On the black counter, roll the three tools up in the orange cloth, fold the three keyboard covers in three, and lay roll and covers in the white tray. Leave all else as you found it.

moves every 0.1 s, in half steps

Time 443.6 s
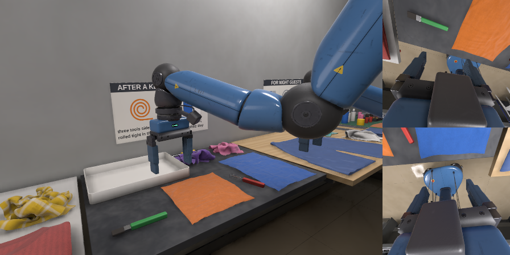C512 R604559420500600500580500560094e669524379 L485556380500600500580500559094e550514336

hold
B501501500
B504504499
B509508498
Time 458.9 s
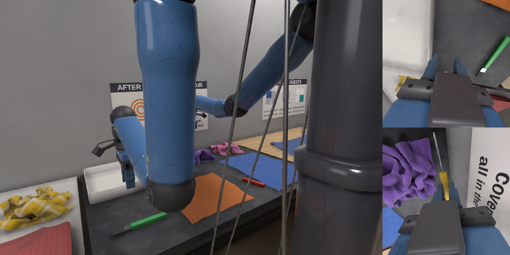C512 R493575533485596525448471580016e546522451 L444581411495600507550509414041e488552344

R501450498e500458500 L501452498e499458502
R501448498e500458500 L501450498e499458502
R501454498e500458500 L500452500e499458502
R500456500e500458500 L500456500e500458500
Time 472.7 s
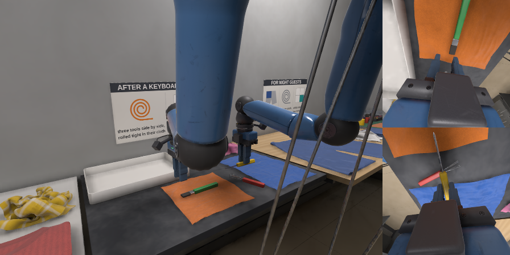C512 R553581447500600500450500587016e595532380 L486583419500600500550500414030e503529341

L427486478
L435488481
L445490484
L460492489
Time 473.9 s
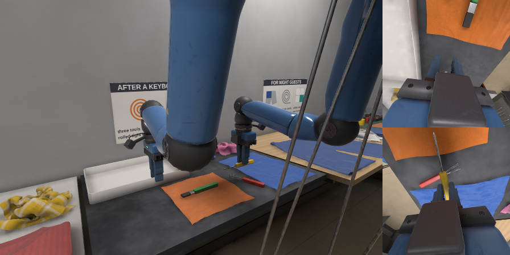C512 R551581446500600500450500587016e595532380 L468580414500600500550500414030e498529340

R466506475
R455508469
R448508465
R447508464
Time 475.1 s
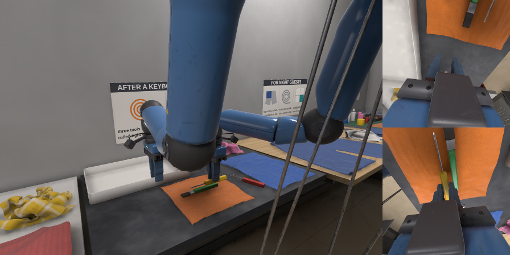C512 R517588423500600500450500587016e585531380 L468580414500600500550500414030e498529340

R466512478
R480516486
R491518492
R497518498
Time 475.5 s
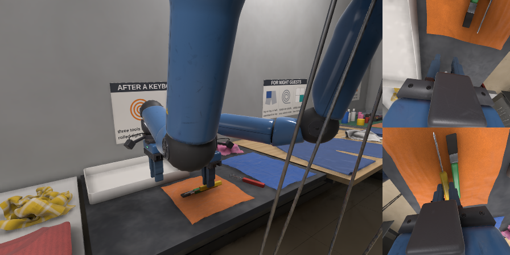C512 R513592420500600500450500587016e583530380 L468580414500600500550500414030e498529340

R500520500
R500518500
R500516500
R500510500
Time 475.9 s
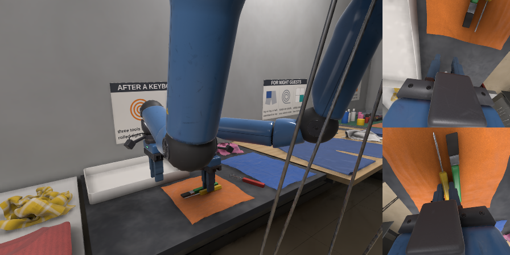C512 R513596420500600500450500587016e582530381 L468580414500600500550500414030e498529340

R500506500
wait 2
R501502498500500500507
hold
R501502498
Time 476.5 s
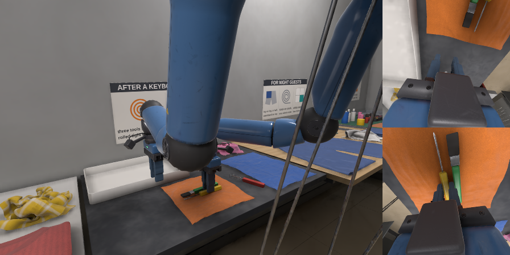C512 R513596420500600500450500587016e582530381 L468580414500600500550500414030e498529340

hold
hold
hold
hold
hold
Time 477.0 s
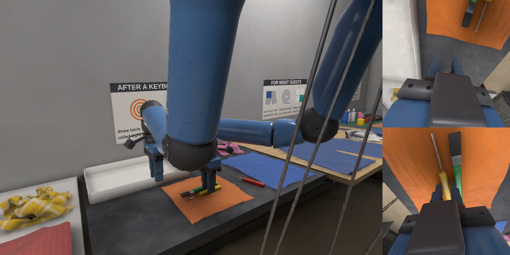C512 R513596420500600500450500587023e582530380 L468580414500600500550500414030e498529340

R501490498
R503480499
R504472500500504500500
R510466503500508500511
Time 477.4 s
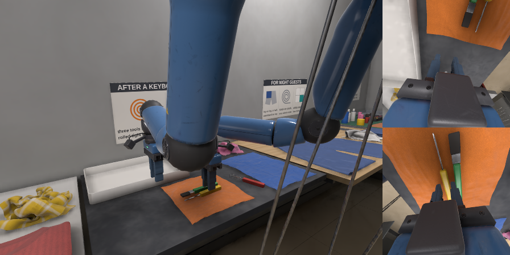C512 R514592420500600500451500587023e583530380 L468580414500600500550500414030e498529340

R518468506500514500500
R525474508500522500500
R533486510500528500500
R537494512500530500500
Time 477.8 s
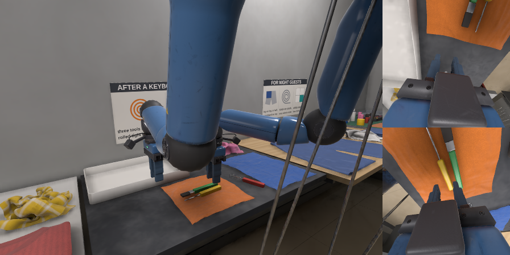C512 R519587422500600500466500594034e587531379 L468580414500600500550500414030e498529340

R541498512500532500500
R539500513500534500500
R539500513500534500500
R539498513500534500500
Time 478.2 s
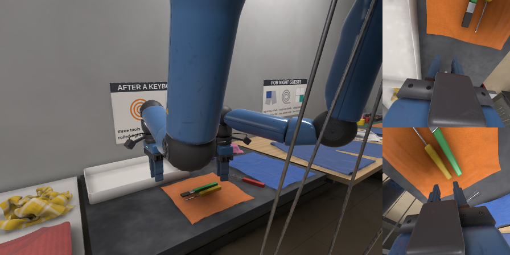C512 R528587425499600500491500600034e592532377 L468580414500600500550500414030e498529340

R541498512501534498500
R541500512501534498500
R539500513500534500500
R539498513500534500500
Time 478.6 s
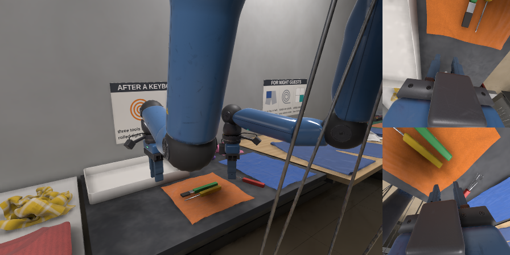C512 R537586428500600500517500598034e596533374 L468580414500600500550500414030e498529340

R539498513500534500500
R540500511498532499500
R539498513500532500500
R540498514501534498500
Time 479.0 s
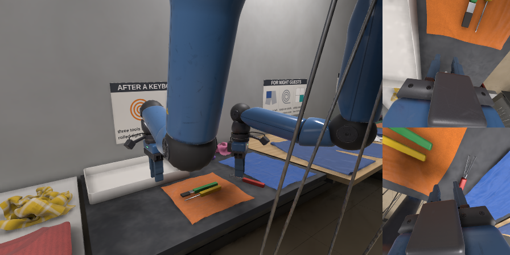C512 R546586431499600500542500591034e600533372 L468580414500600500550500414030e498529340

R541498512501534498500
R539498513500534500500
R535500511500530500500
R529500510500524500500
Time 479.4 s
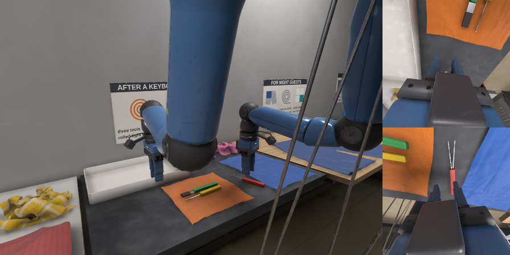C512 R554586433500600500563500577034e602533369 L468580414500600500550500414030e498529340

R521498508500518500500
R513498505500512500500
hold
hold
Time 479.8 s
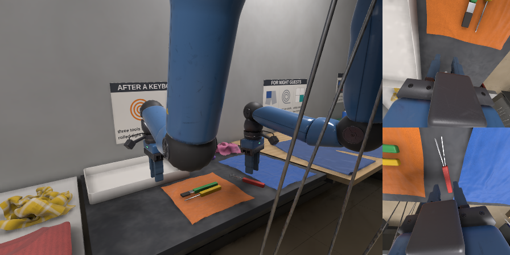C512 R558586435500600500571501571034e602533369 L468580414500600500550500414030e498529340

hold
R500504500
R501508498
R501516498
R503522499
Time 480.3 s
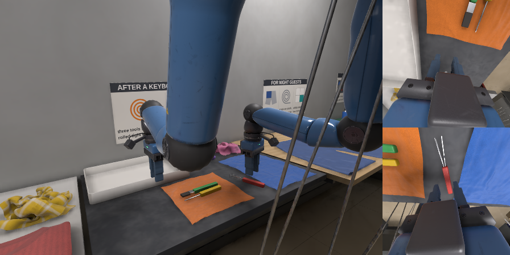C512 R558588435500600500570500571034e602533368 L468580414500600500550500414030e498529340

R502528501
R503532499
R503530499
R503526499
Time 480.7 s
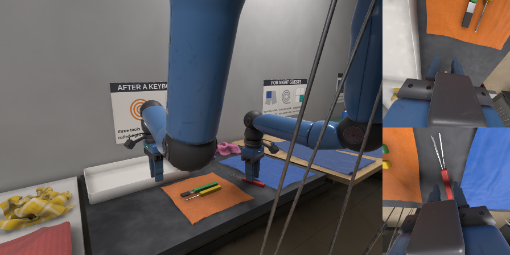C512 R558595435500600500570500571034e602533368 L468580414500600500550500414030e498529340

R500518500
R500510500
hold
hold
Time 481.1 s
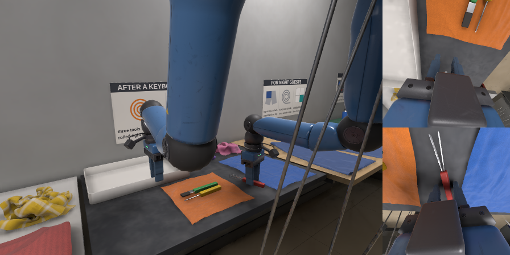C512 R558597435500600500570500571034e602533368 L468580414500600500550500414030e498529340

hold
R500500500500500500497
R500500500500500500497
hold
R500500500500500500497
R500500500500500500497
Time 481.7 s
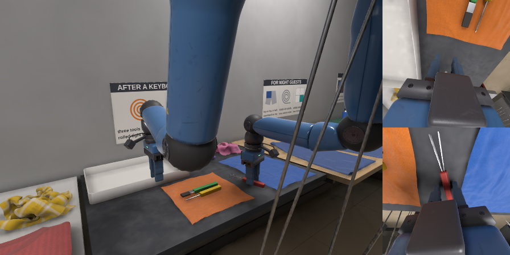C512 R558598435500600500570500571029e602533368 L468580414500600500550500414030e498529340

R500498500500500500497
R500498500500500500497
R500500500500500500497
R500500500500500500497
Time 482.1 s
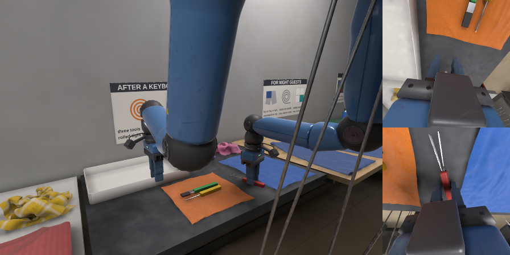C512 R558598435500600500570500571023e602533368 L468580414500600500550500414030e498529340

R500500500500500500497
R500500500500500500497
R500498500500500500497
R500498500500500500497
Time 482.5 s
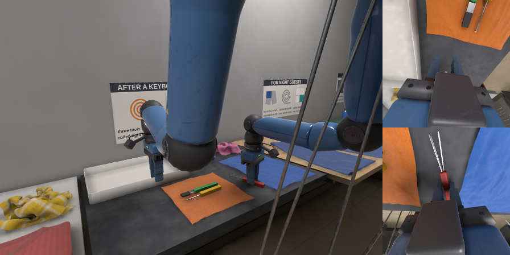C512 R558597435500600500570500571017e602533368 L468580414500600500550500414030e498529340

R500500500500500500497
R501500498500500500497
R501500498500500500497
R500500500500500500497
R500500500500500500497
R500500500500500500497
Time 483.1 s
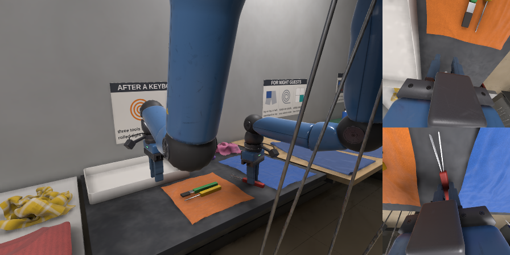C512 R558597435500600500570500571015e602533368 L468580414500600500550500414030e498529340

R500500500500500500497
R500500500500500500497
R500500500500500500497
R500500500500500500497
R500494500500500500497
R498486499500500500497
R496474500500500500497
R491462499500498500497
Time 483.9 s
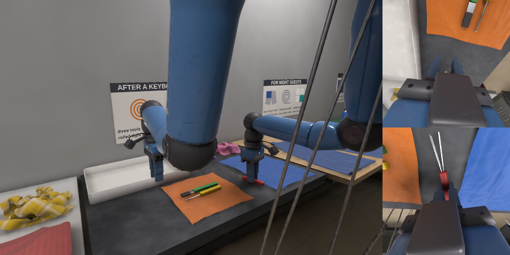C512 R558594435500600500570500571015e602533368 L468580414500600500550500414030e498529340

R484458500500492500497
R475462499500484500497
R468474500500478500497
R459488499500472500497
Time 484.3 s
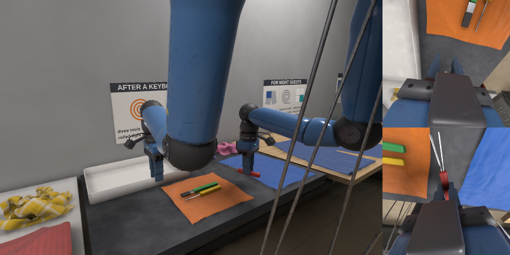C512 R553586435500600500562500578015e601533371 L468580414500600500550500414030e498529340

R456498500500466500497
R454500499500464500497
R455502497500466500500
R454502499500466500500
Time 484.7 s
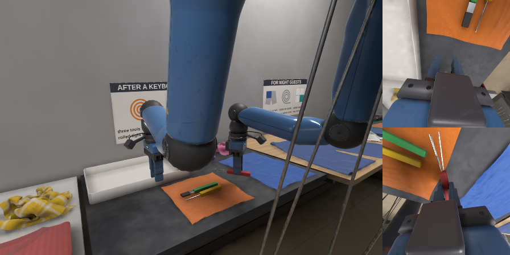C512 R543587434500600500540500592015e596533375 L468580414500600500550500414030e498529340

R454502499500466500497
R454502499500466500497
R454500499499464502497
R454500499499464502497
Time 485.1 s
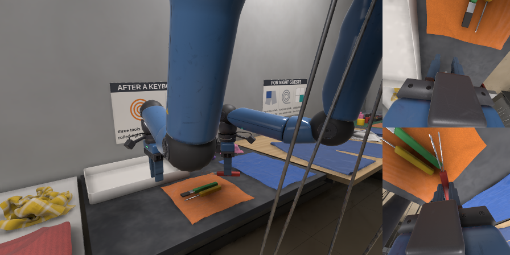C512 R532587434500600500513500599015e590532380 L468580414500600500550500414030e498529340

R454502499500466500497
R454502499500466500497
R457502498500466500500
R457500498500464500497
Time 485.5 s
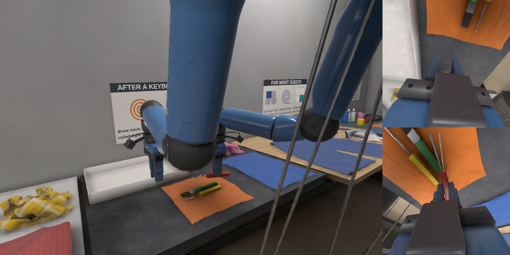C512 R522588434501600500486500599015e584530384 L468580414500600500550500414030e498529340

R454500499499464502500
R454502499499466502497
R459504499502468501497
R463504499502472501497
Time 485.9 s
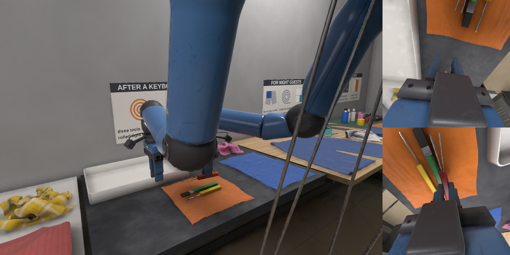C512 R512588434500600500461500592015e577528387 L468580414500600500550500414030e498529340

R472508500500480500500 L501498498
R482514499500486500497
R489518498500492500497
R497522498
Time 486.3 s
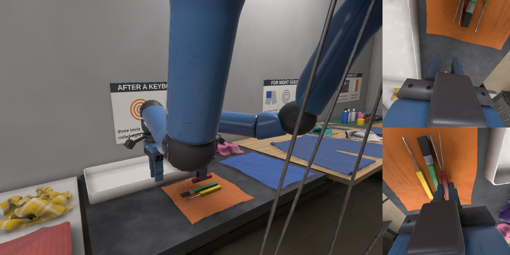C512 R508591434501600500450500587015e573526389 L468579414500600500550500414030e498529340

R500522500
R500518500 L500500500
R500514500
R501510498
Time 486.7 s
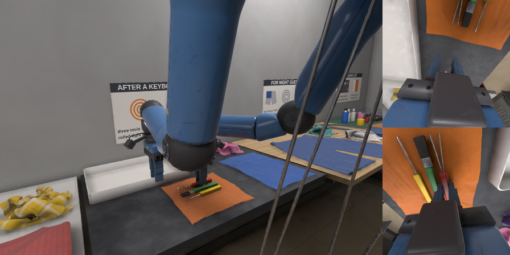C512 R508596434501600500450500587015e573526389 L468580414500600500550500414030e498529340

R500504500
hold
R500498500499500502497
R500498500500500500497
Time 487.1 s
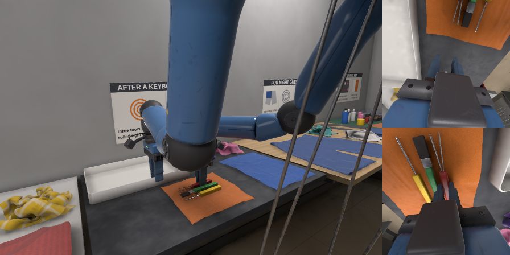C512 R508596434500600500450500587015e573526389 L468580414500600500550500414030e498529340

R500500500500500500497
R500500500500500500497
R503500499500500500497
R501500498500500500497
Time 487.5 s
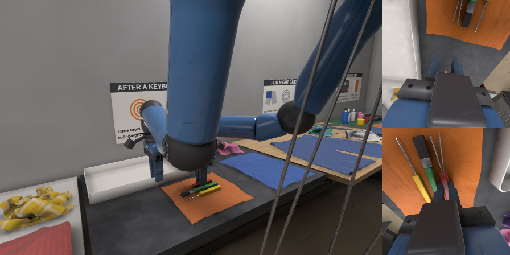C512 R508596434500600500450500587015e573526389 L468580414500600500550500414030e498529340

R500498500500500500497
R500498500500500500497
R500500500500500500497
R500500500500500500507
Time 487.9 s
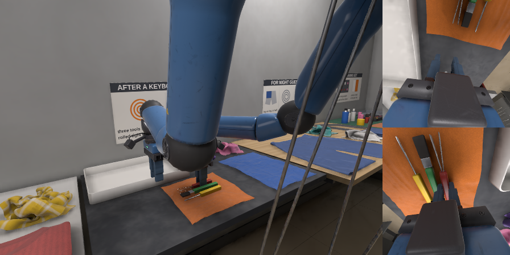C512 R508597434500600500450500587015e573526389 L468580414500600500550500414030e498529340

R499498502
R498498503
R499500502
hold
hold
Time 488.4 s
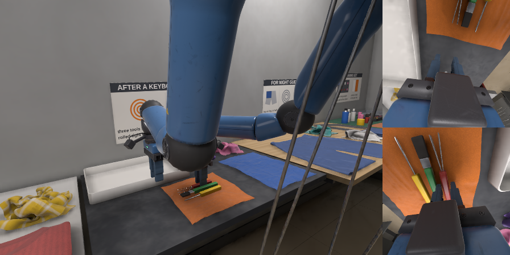C512 R507596434500600500450500587022e572526389 L468580414500600500550500414030e498529340

hold
hold
R500494500
R500490500
R501484498
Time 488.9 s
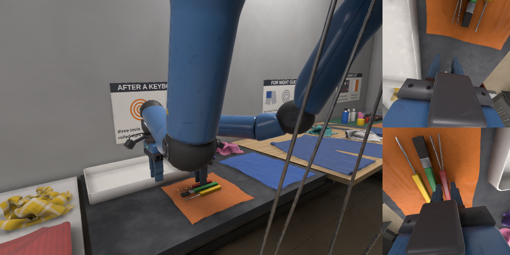C512 R507595434500600500450500587022e573526389 L468580414500600500550500414030e498529340

R502478497500500500540
R503476495500500500540
R505480491500500500540
R509490489500500500540
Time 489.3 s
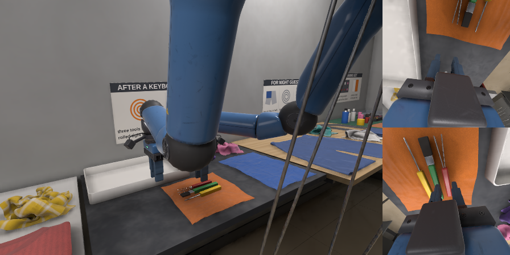C512 R508591433500600500450500587035e574527388 L468580414500600500550500414030e498529340

R511496485500500500540
R510498483500500500540
R512500484500500500528
R511502485
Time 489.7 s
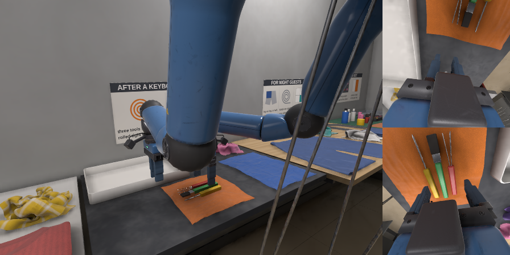C512 R510590430500600500450500587092e577528386 L468580414500600500550500414030e498529340

R508500486
R506500490
R503500495
R501500498
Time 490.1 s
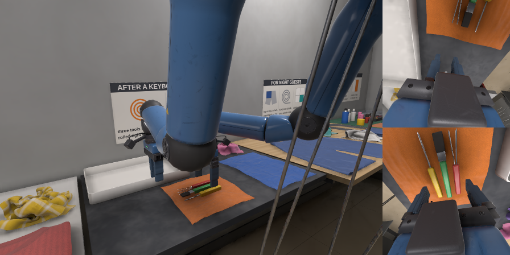C512 R512590427500600500450500587092e579529384 L468580414500600500550500414030e498529340

hold
hold
R500504500
R500510500
R500514500
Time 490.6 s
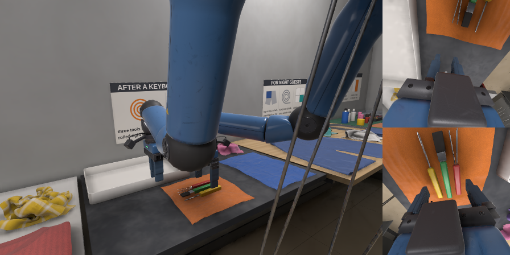C512 R512592427500600500450500587092e579529384 L468580414500600500550500414030e498529340

R500518500
R500520500
R500518500500500500497
R500512500500500500496
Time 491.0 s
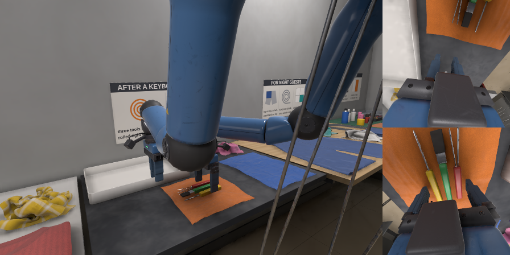C512 R512596427500600500450500587092e578529384 L468580414500600500550500414030e498529340

hold
R501502498
R501500498500500500497
hold
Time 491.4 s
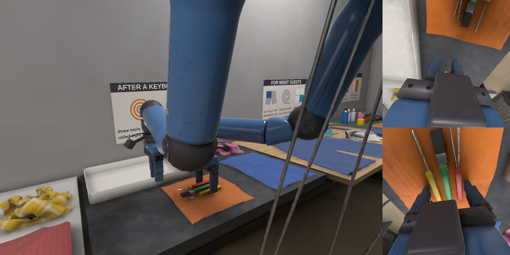C512 R512597427500600500450500587085e579529384 L468580414500600500550500414030e498529340

R500498500500500500497
hold
R500500500500500500497
hold
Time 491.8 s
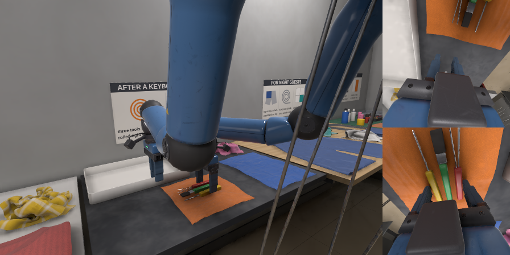C512 R512597427500600500450500587079e578529384 L468580414500600500550500414030e498529340

R500500500500500500497
hold
R500500500500500500497
hold
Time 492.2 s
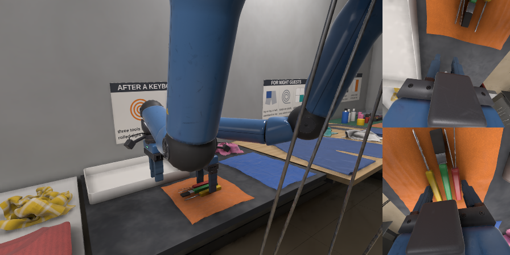C512 R512597427500600500450500587073e578529384 L468580414500600500550500414030e498529340

R500498500500500500497
hold
R500500500500500500497
hold
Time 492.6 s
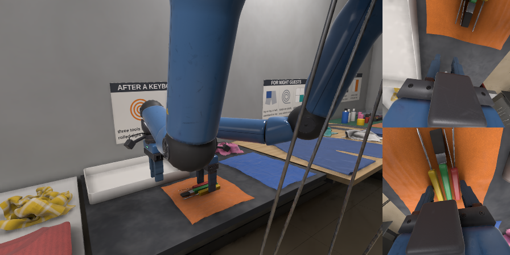C512 R512597427500600500450500587067e578529384 L468580414500600500550500414030e498529340

R500500500500500500497
hold
R500498500500500500497
hold
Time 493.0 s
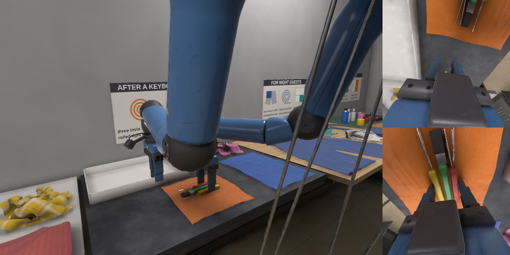C512 R512597427500600500450500587061e578529385 L468580414500600500550500414030e498529340

R501500498500500500497
hold
R500500500500500500497
hold
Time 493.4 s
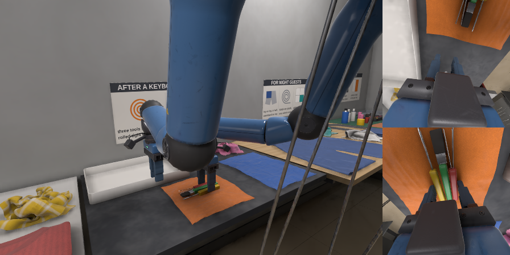C512 R512597427500600500450501587055e578529384 L468580414500600500550500414030e498529340

R500498500500500500497
hold
R500500500500500500497
hold
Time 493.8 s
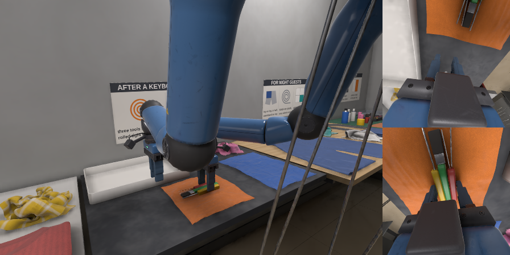C512 R512597427500600500450500587049e578529384 L468580414500600500550500414030e498529340

hold
R501500498500500500511
hold
hold
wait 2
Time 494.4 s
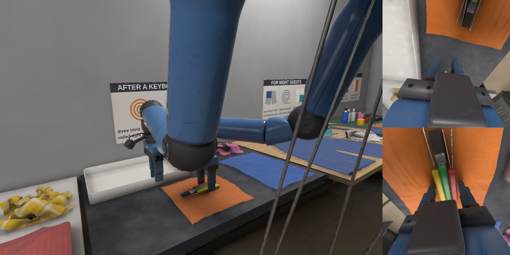C512 R512597427500600500450501587060e578529384 L468580414500600500550500414030e498529340

hold
R500498500
R500494500
R499488502
R501480505 L502500504
